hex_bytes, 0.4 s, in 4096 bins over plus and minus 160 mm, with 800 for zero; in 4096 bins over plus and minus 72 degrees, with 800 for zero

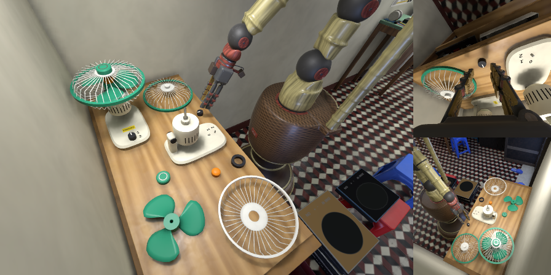R 22 524 633, -37 92 -7, 19 0 -98, 44. Camera 614, 4 78 63, 100 -5 0

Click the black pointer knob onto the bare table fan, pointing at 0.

811804816800800800AA3
